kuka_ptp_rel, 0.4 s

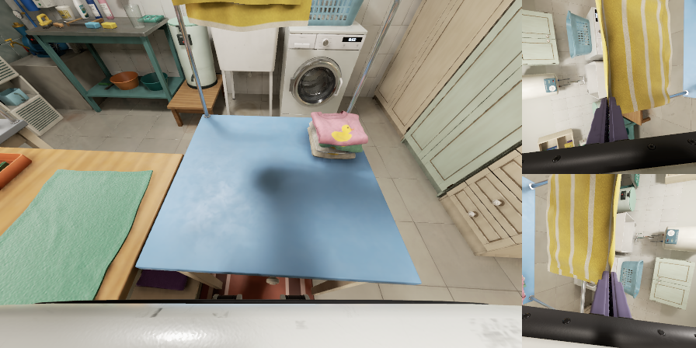R joints 140 16 -98 67 -94 73 -34, 633 -76 1331, 88 5 -47, 48 -7 88, 3. L joints 134 29 -89 71 -97 73 -45, 641 151 1332, 87 -13 -47, -48 -4 -88, 3. Torso joints 267. Base. Head 0 52. Camera 145 0 1228, 61 0 -79, 0 -100 0

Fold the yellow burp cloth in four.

R: PTP_REL {A1 2.53, A2 3.96, A3 -1.03, A4 8.35, A5 1.17, A6 0.96, A7 4.10}
R: GRIP(0.0)
L: PTP_REL {A1 2.12, A2 2.19, A3 -1.43, A4 6.74, A5 1.26, A6 1.38, A7 4.62}
L: GRIP(0.0)
